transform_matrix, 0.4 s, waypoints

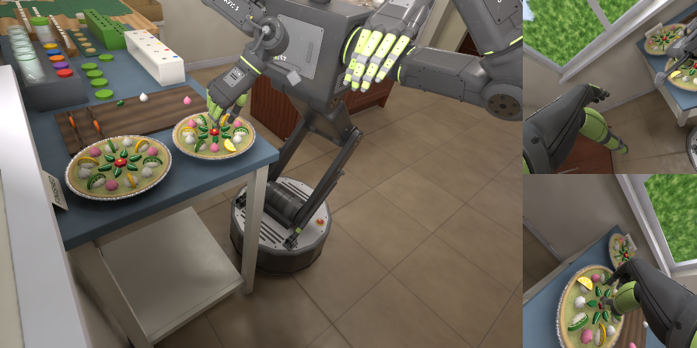R 416 47 956, -1 -27 -96, 100 -2 0, 14, tips 15 26 124, 16 67 125, 6 43 74, -10 40 66, -21 39 59. L 297 309 1145, 0 0 -100, -100 0 0, 96, tips 15 12 123, 21 -106 124, 4 -106 125, -13 -107 122, -28 -104 102. Base. Camera 809 503 1339, -57 -47 -68, -69 72 8
right matrix: 0.022 1.000 -0.011 0.416 0.963 -0.024 -0.268 0.047 -0.268 -0.005 -0.963 0.956; gripper: 0.014; thumb: 0.015 0.026 0.124; index: 0.016 0.067 0.125; middle: 0.006 0.043 0.074; ring: -0.010 0.040 0.066; little: -0.021 0.039 0.059
left matrix: 0.001 -1.000 -0.002 0.297 -1.000 -0.001 -0.001 0.309 0.001 0.002 -1.000 1.145; gripper: 0.096; thumb: 0.015 0.012 0.123; index: 0.021 -0.106 0.124; middle: 0.004 -0.106 0.125; ring: -0.013 -0.107 0.122; little: -0.028 -0.104 0.102
base: 0.000 0.000 0.000

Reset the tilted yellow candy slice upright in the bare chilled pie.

right matrix: 0.118 0.992 -0.037 0.423 0.948 -0.123 -0.293 0.081 -0.295 0.000 -0.955 0.941; gripper: 0.016; thumb: 0.015 0.025 0.124; index: 0.016 0.069 0.125; middle: 0.006 0.044 0.074; ring: -0.010 0.040 0.067; little: -0.021 0.039 0.060
left matrix: 0.001 -1.000 -0.002 0.297 -1.000 -0.001 0.000 0.308 0.000 0.002 -1.000 1.145
